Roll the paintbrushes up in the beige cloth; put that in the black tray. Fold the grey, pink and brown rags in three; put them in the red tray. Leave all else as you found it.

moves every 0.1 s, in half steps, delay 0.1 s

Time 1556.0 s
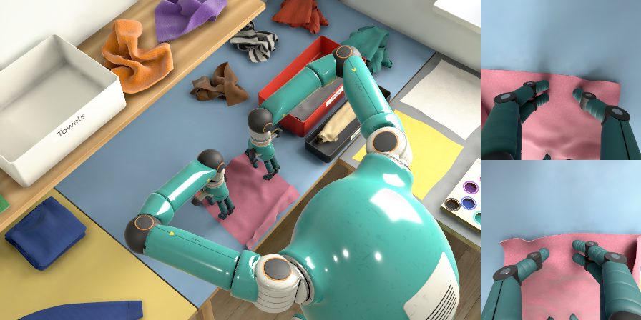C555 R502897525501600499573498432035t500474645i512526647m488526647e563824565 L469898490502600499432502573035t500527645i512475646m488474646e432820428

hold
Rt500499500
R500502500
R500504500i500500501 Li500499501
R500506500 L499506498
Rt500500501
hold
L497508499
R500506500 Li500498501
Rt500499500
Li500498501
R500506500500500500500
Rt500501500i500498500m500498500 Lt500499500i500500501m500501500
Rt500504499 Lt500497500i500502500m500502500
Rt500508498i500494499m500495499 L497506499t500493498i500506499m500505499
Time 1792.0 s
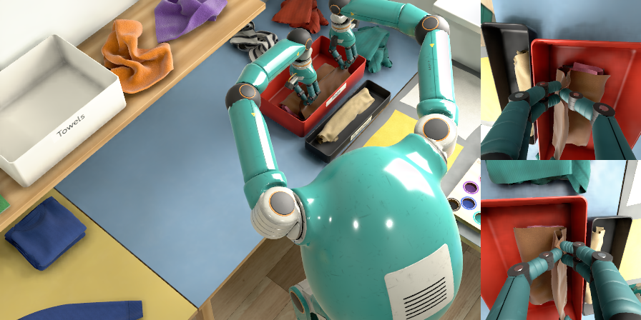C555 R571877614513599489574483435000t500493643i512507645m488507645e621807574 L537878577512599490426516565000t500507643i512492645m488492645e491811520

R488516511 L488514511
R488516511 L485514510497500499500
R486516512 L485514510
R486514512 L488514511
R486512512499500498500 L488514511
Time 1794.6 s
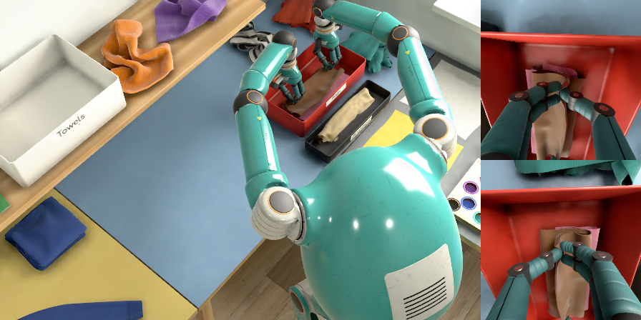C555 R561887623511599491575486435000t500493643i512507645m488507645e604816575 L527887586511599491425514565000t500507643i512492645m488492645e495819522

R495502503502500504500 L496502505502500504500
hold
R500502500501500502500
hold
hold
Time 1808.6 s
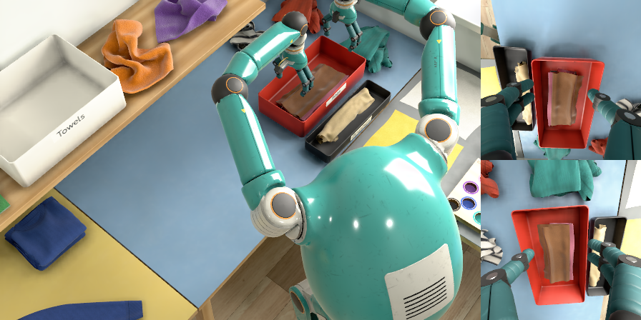C555 R569854619502600499574498432087t500448646i512552647m488552647e624797571 L525854571501600500426501568086t500553646i512449647m488449647e480794512

R514474479501508502500t500491500i500508500m500508500 L471474447500508500500t500508500i500491500m500491500
R514476479500508500500t500498500i500502500m500502500 L471476447500508500500t500503500i500497500m500497500
R514474479500508500500t500490500i500510500m500510500 L471476447500508500500t500510500i500490500m500490500
R513474477500508500500t500498500i500502500m500502500 L471476447498508501500t500503500i500498500m500498500
R513476477500508500500t500490500i500510500m500510500 L471474447498508501500t500510500i500490500m500490500
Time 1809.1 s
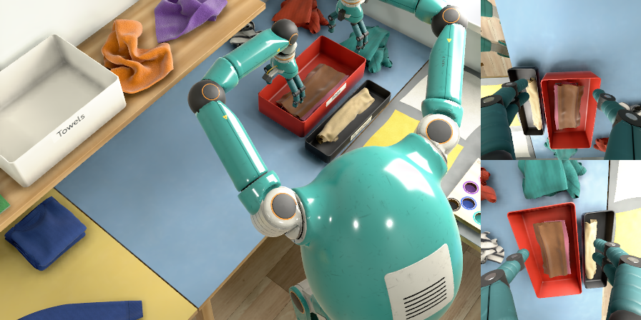C555 R572847613501600500568500427105t500438646i512560647m488560647e631793568 L517847557501600500432500573105t500562646i512439647m488439647e467788502

R514476479500508500500t500498500i500502500m500502500 L471474447500508500500t500502499i500498499m500498499e464478458
R513476477500508500500t500491500i500510500m500510500 L471478447500508500500t500510499i500490499m500490499
R513478474500508500500t500498500i500502500m500502500 L469480448498508501500t500503500i500497500m500497500
R512484473500508500500t500492500i500508500m500508500 L469484448498508501500t500505501i500491500m500491500
R511490471498508501500t500494499 L469490447500508500500t500505500i500495500m500495500
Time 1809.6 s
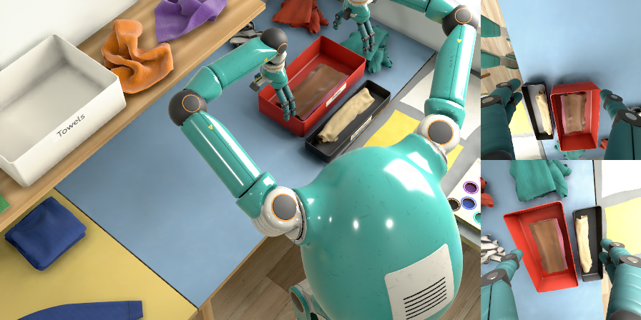C555 R576841606500600501562500422122t500430646i512569647m488569647e637791565 L509841543500600500438500578123t500570646i512430647m488430647e456784490

R512494468498506501500 L468494445500508500500
R513496466500506500500 L466496446498508501500
R513496466500508500500 L466496446498506501500
R513496466500508500500 L466496446500506500500
R513496466499506498500 L465498444500508500500
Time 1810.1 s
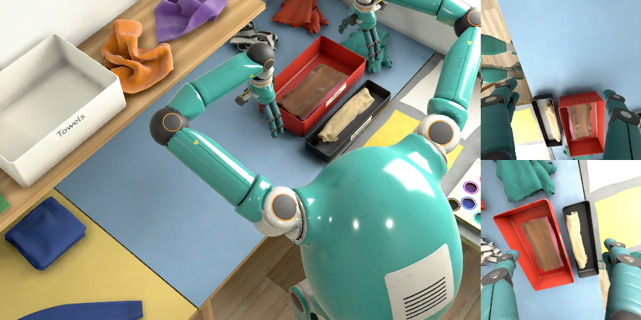C555 R579840597500600501557501418126t500425645i512574647m488574647e644790562 L500840528500600501443499582126t500575645i512426646m488426647e446785476

R511496466499506498500 L465498444498508501500e471502443
R512498468500508500500 L466498446498506501500e475500441
R514498467498508501500 L468496445498506501500
R515498465498506501500 L468496445497508499500
R513496466500506500500 L467496448500506500500
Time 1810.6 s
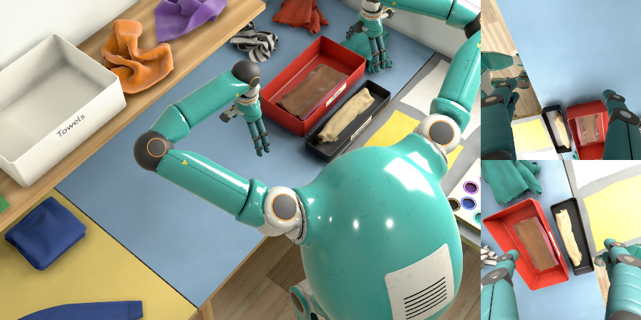C555 R583839588500600501551501414126t500425645i512574647m488574647e650790559 L491839513500600500449500586126t500575645i512426646m488426647e438786460

R511496474499506498500 L473498458500504500500
R506498481 L481498469498504501500
R502500492 L490500485
hold
L500500500
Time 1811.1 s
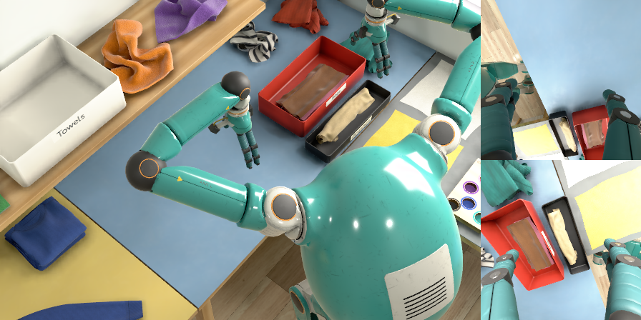C555 R584839584500600500549500413126t500425645i512574647m488574647e653790558 L487839506500600500451500587126t500575645i512426646m488426647e436788451

R500500500
hold
hold
hold
hold
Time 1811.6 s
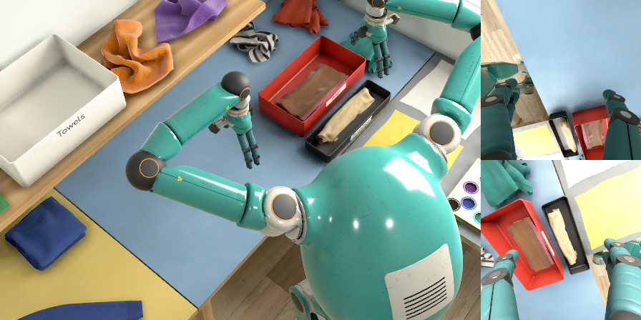C555 R584839584500600500549500413126t500425645i512574647m488574647e653790558 L487839506500600500451500587126t500575645i512426646m488426647e436788452

hold
hold
hold
hold
hold
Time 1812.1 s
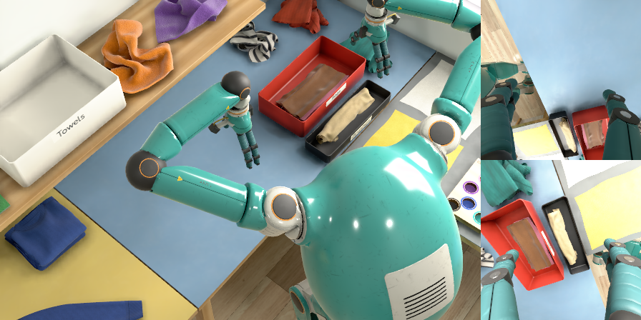C555 R584839584500600500549500413126t500425645i512574647m488574647e653790558 L487839506500600500451500587126t500575645i512426646m488426647e436788452

done
